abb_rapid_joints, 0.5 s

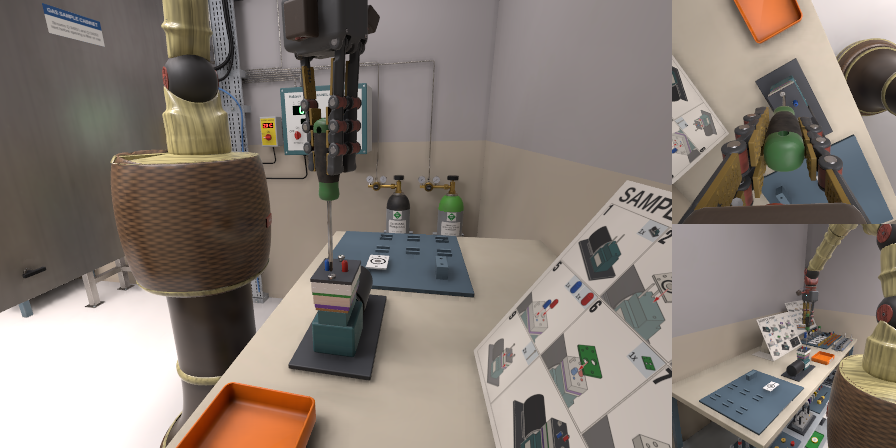R joints 52 16 31 81 0 53 76, 402 -479 302, 0 1 -100, -78 62 1, 30. Torso joints 412. Camera 426 -908 336, -4 96 -28, 100 3 -3
MoveAbsJ [52.4,15.7,30.9,81.0,0.4,52.9,75.8], vmax, fine, tool0;
g_MoveTo 30.2;
Set_torso [411.7];

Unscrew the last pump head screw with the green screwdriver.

MoveAbsJ [52.6,16.2,30.6,80.7,0.6,52.8,142.0], vmax, fine, tool0;
g_MoveTo 0.1;
